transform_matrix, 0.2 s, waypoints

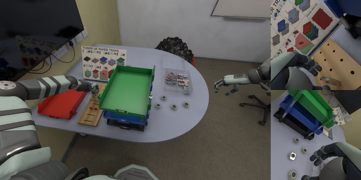R 548 -351 307, 0 -1 -100, 39 92 -1, 31, tips 13 17 104, 20 61 105, 5 61 105, -9 34 55. L 578 401 102, 1 0 -100, -99 -11 -1, 30, tips 13 -18 104, 20 -60 106, 5 -61 106, -8 -34 55. Base. Camera 131 15 705, 65 12 -75, 19 -98 0
right matrix: -0.920 0.393 0.001 0.548 0.393 0.920 -0.008 -0.351 -0.004 -0.008 -1.000 0.307; gripper: 0.031; thumb: 0.013 0.017 0.104; index: 0.020 0.061 0.105; middle: 0.005 0.061 0.105; ring: -0.009 0.034 0.055
left matrix: 0.113 -0.994 0.007 0.578 -0.994 -0.113 -0.004 0.401 0.005 -0.007 -1.000 0.102; gripper: 0.030; thumb: 0.013 -0.018 0.104; index: 0.020 -0.060 0.106; middle: 0.005 -0.061 0.106; ring: -0.008 -0.034 0.055
base: 0.000 0.000 0.000

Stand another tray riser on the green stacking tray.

right matrix: -0.920 0.393 0.000 0.548 0.393 0.920 -0.008 -0.351 -0.003 -0.007 -1.000 0.306; thumb: 0.013 0.018 0.104
left matrix: 0.114 -0.993 0.008 0.579 -0.994 -0.114 -0.004 0.401 0.005 -0.008 -1.000 0.084; gripper: 0.022; thumb: 0.013 -0.022 0.105; index: 0.020 -0.054 0.106; middle: 0.005 -0.055 0.106
